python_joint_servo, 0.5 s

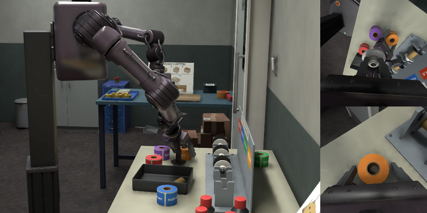R joints 46 14 -95 75 -15 -38 -103, 486 102 30, 47 36 -81, 61 -79 0, 89. L joints 84 62 -93 124 -66 2 60, 385 146 252, 0 -35 -94, 100 0 0, 26. Torso joints 920. Base. Camera -69 -1638 614, 24 95 -20, 97 -25 0
right.servo_j([0.804, 0.237, -1.653, 1.313, -0.263, -0.661, -1.797])
right.gripper.move(0.089)
left.servo_j([1.461, 1.088, -1.629, 2.158, -1.159, 0.043, 1.048])
left.gripper.move(0.026)
torso.move(0.920)
base.move(0.000, 0.000, 0.000)

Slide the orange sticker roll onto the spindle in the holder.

right.servo_j([0.802, 0.231, -1.656, 1.296, -0.253, -0.649, -1.799])
right.gripper.move(0.057)
left.gripper.move(0.001)
